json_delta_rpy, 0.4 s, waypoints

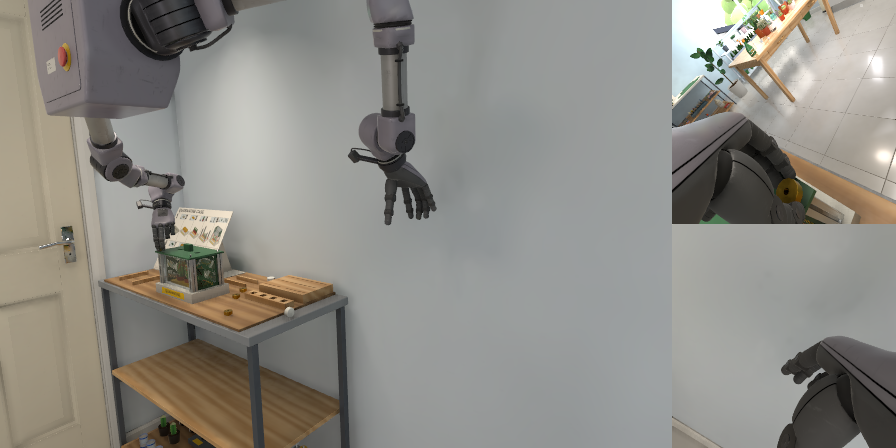R 488 -387 319, 0 0 -100, 100 0 0, 96, tips 15 -12 123, 26 105 124, 5 106 125, -16 106 122, -40 102 103. L 336 543 179, 1 -1 -100, 50 87 0, 22, tips 16 -27 124, 22 -64 126, 5 -64 125, -12 -43 56, -28 -40 51. Base. Camera -370 -938 453, 74 66 -14, 66 -75 -4

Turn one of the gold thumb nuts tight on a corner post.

{"right": {"position": {"x": -1.1, "y": 0.7, "z": -0.5}, "rotation": {"roll": 0.1, "pitch": 0.1, "yaw": 0.0}}, "left": {"position": {"x": -1.6, "y": 1.1, "z": 13.8}, "rotation": {"roll": 0.4, "pitch": 0.7, "yaw": 30.1}, "grip": 0.29, "thumb": {"thumb_x": -0.9, "thumb_y": 4.3, "thumb_z": -0.3}, "index": {"index_x": 0.1, "index_y": -5.5, "index_z": -0.7}, "middle": {"middle_x": 0.0, "middle_y": -6.0, "middle_z": -0.3}, "ring": {"ring_x": 0.1, "ring_y": 0.0, "ring_z": -0.1}, "little": {"little_x": 0.2, "little_y": -0.1, "little_z": -0.1}}, "base": {"forward": -0.1, "left": 0.1, "turn_left": 0.0}}
